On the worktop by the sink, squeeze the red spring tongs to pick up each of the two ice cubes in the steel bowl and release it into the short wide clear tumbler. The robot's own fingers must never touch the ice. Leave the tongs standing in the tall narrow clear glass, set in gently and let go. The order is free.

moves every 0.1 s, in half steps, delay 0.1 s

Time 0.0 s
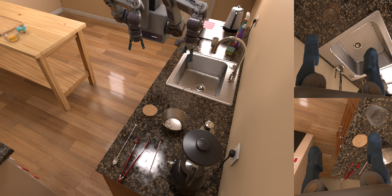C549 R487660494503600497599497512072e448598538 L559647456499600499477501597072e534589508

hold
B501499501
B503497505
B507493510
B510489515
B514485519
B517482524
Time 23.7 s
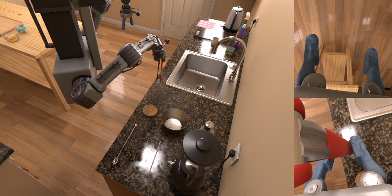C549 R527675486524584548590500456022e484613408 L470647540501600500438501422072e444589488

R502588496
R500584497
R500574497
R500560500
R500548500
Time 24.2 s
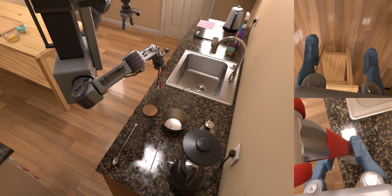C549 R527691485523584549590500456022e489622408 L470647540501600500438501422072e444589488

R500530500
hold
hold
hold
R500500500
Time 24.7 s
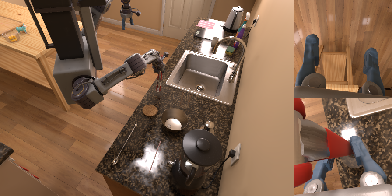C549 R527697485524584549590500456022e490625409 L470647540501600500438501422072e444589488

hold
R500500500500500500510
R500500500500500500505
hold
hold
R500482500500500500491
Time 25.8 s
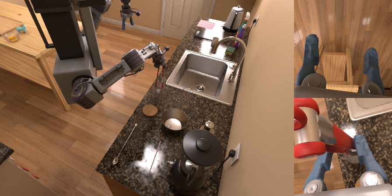C549 R527683485524584549590500456033e488619408 L470647540501600500438501422072e444589488

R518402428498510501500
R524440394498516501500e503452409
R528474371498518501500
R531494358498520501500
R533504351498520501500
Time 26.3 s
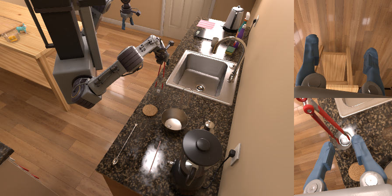C549 R532668468528584547586500448027e486607394 L470647540501600500438501422072e444589488

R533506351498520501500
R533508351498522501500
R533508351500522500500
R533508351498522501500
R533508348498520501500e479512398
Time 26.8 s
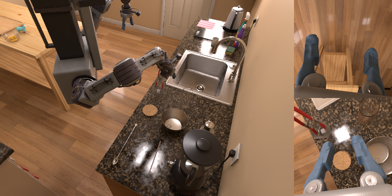C549 R539669438535583542577500436027e485604371 L470647540501600500438501422072e444589488

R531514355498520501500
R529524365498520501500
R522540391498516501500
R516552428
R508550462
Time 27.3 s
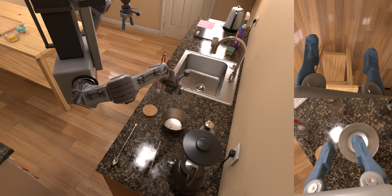C549 R545673411540584537569500427027e481607353 L470647540501600500438501422072e444589488

R503534485
R501516494500502500500
hold
hold
hold
R489502530500494500531
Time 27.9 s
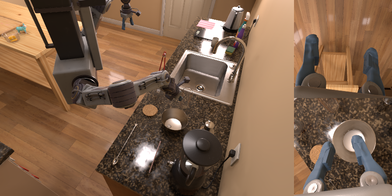C549 R545678408540584537567500426027e482610350 L470647540501600500438501422072e444589488

R477506560498488501500
R462510596497482500500
R453514616497478500500
R448514629498474501500e528494575
R446514633498474501500e527498584
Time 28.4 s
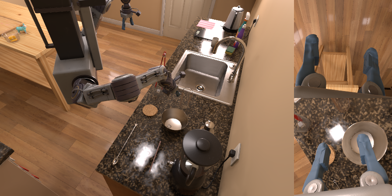C549 R540679421537584539573499432048e485608357 L470647540501600500438501422072e444589488

R446514633498474501500e524502589
R444514634498474501500e519504596
R444514634498474501500e513506601
R446514633498474501500e507510603
R453516629498476501500e506518604
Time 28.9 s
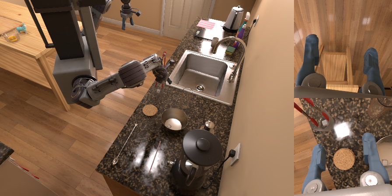C549 R529682448529585543584499446058e489608376 L470647540501600500438501422072e444589488

R466516622498480501500
R486516602500486500500
R502516578
R508510548
hold
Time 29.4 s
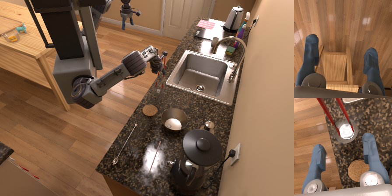C549 R523686471522586545591499458058e490613395 L470647540501600500438501422072e444589488

R504502507
R503500500500500500500
hold
hold
hold
R507508518500502497500
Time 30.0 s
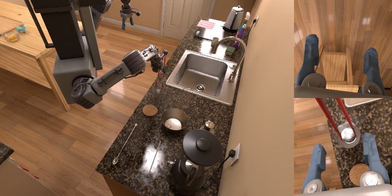C549 R524686474522586546591499458058e490614398 L470647540501600500438501422072e444589488

R512518534
R517526548500504497500
R519526549
R520522546
R519520542
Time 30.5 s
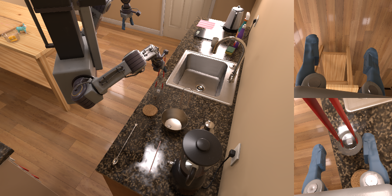C549 R526690480524586545590498456058e489619405 L470647540501600500438501422072e444589488

R518518537
R517516533
R511510522
R505506512
hold
